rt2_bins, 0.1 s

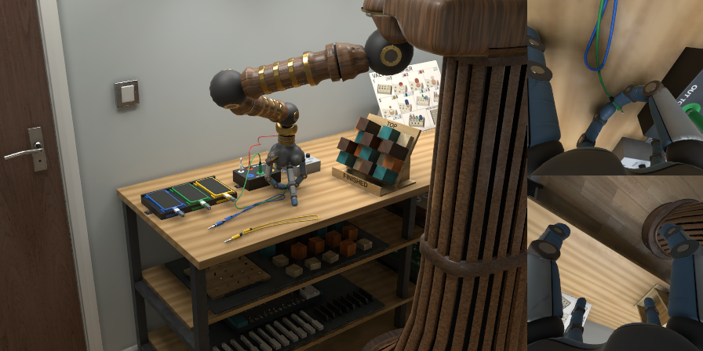R 411 -497 283, 0 0 -100, 0 100 0, 195, tips 0 -110 179, 109 0 179, 0 109 179, -109 0 179. L 560 321 1, 3 0 -100, 20 98 0, 5, tips 0 12 162, 143 0 160, 0 -13 162, -135 0 166. Base. Camera -1331 1165 938, 85 -34 -39, -38 -93 -1

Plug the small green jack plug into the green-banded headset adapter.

0 128 128 128 128 128 128 0 128 128 128 128 128 128 128 128 128 128 128 128 127 128 132 128 128 128 255 128 128 128 128 128 128 128 128 128 128 128 128 128 128 128
